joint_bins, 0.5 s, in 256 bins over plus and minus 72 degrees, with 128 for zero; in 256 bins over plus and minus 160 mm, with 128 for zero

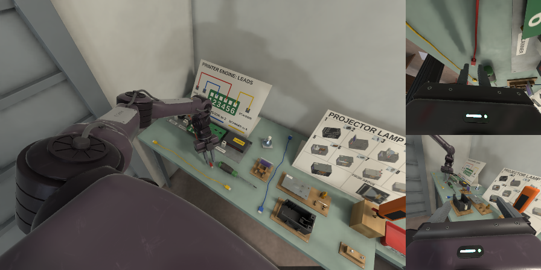R joints -1 76 -58 81 39 64 -130, 395 -343 176, 49 87 -7, 84 -45 31, 110. L joints 53 44 -79 55 -73 17 -20, 446 279 34, -22 -47 -86, 90 -43 0, 21. Torso joints 855. Base. Head 40 52. Camera 113 47 759, 47 39 -79, 64 -77 0

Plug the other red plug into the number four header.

128 128 128 128 128 128 128 255 127 124 126 121 130 129 126 0 128 128 128 128 128 128
